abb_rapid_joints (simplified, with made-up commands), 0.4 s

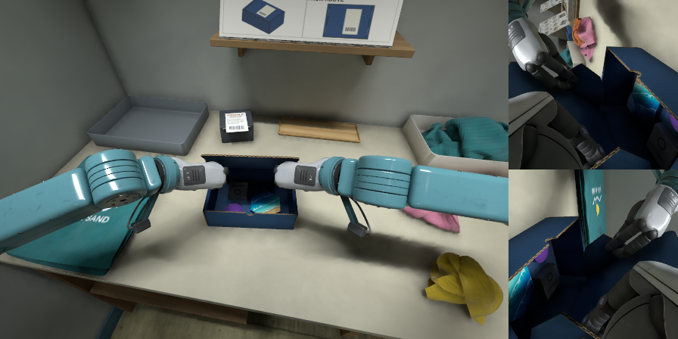R joints 76 49 -83 129 30 -48 -3, 494 -80 947, 70 -2 -71, 10 99 7, 0, tips 16 30 123, 20 42 122, 4 42 122. L joints 57 48 -60 128 40 -50 -25, 497 92 944, 70 -2 -71, -4 100 -7, 0, tips 14 -30 124, 20 -42 123, 5 -42 122. Torso joints 273. Base. Head 0 47. Camera 161 0 1327, 68 0 -73, 0 -100 0
T_ROB_R: MoveAbsJ [76.4,49.0,-82.8,129.3,30.1,-48.0,-2.5], v10, fine, tool0;
T_ROB_R: g_MoveTo 0.0;
T_ROB_R: Set_thumb [16.2,29.7,123.4];
T_ROB_R: Set_index [20.3,41.7,122.4];
T_ROB_R: Set_middle [4.1,42.3,122.3];
T_ROB_L: MoveAbsJ [56.6,48.1,-59.9,127.9,40.3,-50.0,-25.0], v10, fine, tool0;
T_ROB_L: g_MoveTo 0.0;
T_ROB_L: Set_thumb [13.6,-29.9,123.6];
T_ROB_L: Set_index [20.2,-42.2,122.6];
T_ROB_L: Set_middle [5.0,-42.0,121.5];
Set_torso [272.9];
Set_base [0.0,0.0,0.0];
Set_head [-0.1,47.1];

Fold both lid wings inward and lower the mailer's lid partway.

T_ROB_R: MoveAbsJ [57.2,49.1,-82.2,132.7,-9.1,-47.5,3.2], v200, fine, tool0;
T_ROB_R: Set_thumb [18.2,57.5,113.0];
T_ROB_R: Set_index [18.7,26.3,113.9];
T_ROB_R: Set_middle [5.3,39.0,120.7];
T_ROB_L: MoveAbsJ [37.1,48.9,-58.0,131.3,6.4,-38.1,-21.7], v200, fine, tool0;
T_ROB_L: Set_thumb [17.9,-57.4,113.3];
T_ROB_L: Set_index [18.3,-25.8,112.8];
T_ROB_L: Set_middle [4.9,-38.0,119.3];
Set_base [0.1,-0.2,0.0];
